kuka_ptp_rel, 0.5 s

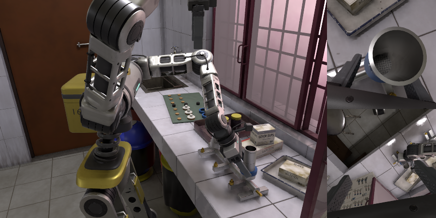R joints 160 31 -110 83 -33 115 -125, 303 -157 1396, 0 0 -100, 0 100 0, 110. L joints 97 4 -123 94 -126 56 100, 496 -36 917, 55 -10 -83, -18 -98 0, 68. Torso joints 465. Base. Camera 267 -850 1506, -7 91 -40, 100 6 -4

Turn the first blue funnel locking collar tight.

R: PTP_REL {A1 0.01, A2 -0.10, A3 0.01, A4 0.09, A5 0.05, A6 -0.11, A7 0.10}
L: PTP_REL {A1 -8.01, A2 -16.54, A3 6.70, A4 -27.18, A5 15.12, A6 27.48, A7 25.72}
L: GRIP(67.1)
